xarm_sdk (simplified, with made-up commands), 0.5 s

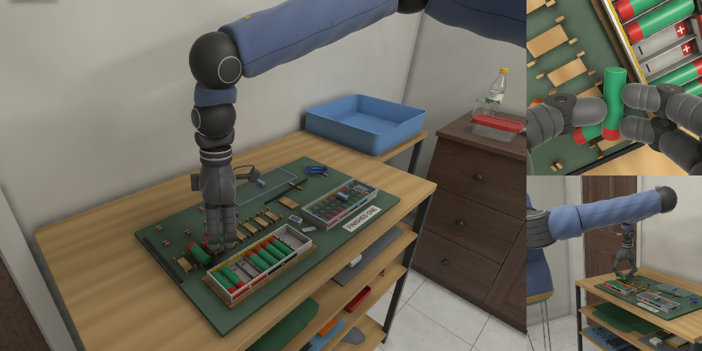R 719 4 63, -7 8 -99, -84 54 11, 11, tips 0 -18 159, 15 15 160, -15 15 160. Base. Camera 288 308 520, 61 -61 -50, -70 -71 1
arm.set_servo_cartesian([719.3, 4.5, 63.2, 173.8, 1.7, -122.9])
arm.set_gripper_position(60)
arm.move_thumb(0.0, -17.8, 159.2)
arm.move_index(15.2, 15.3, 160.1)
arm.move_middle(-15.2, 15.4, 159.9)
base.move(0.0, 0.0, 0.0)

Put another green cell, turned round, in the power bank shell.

arm.set_servo_cartesian([692.6, 5.7, 65.9, 179.0, 3.4, -70.1])
arm.set_gripper_position(0)
arm.move_thumb(0.0, -12.0, 156.0)
arm.move_index(15.2, 12.1, 158.3)
arm.move_middle(-15.2, 12.2, 158.1)
base.move(-0.1, 0.0, 0.0)
